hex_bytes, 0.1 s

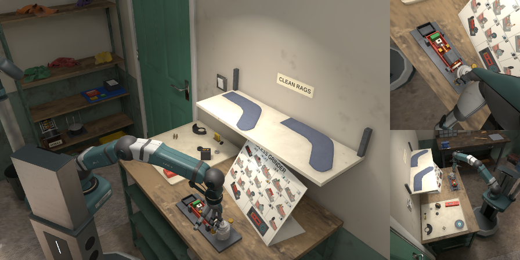R 16 1009 883, -43 80 -42, 58 60 55, 96, tips 15 -12 123, 21 102 125, 4 107 125. Base. Camera 1139, -1 54 84, 100 2 0

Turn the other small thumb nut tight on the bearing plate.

78F8027F48006595D0000800800800800800800800800800800800800
